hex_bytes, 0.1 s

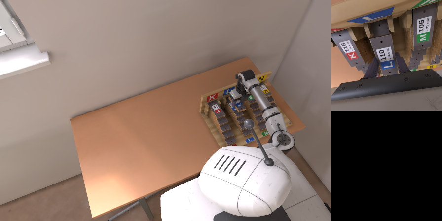R 355 1180 790, 0 100 -1, 93 0 37, 45. Base. Camera 1322, -4 84 54, 100 5 0

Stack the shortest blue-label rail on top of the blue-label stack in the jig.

8757FF88F800800800AE3800800800
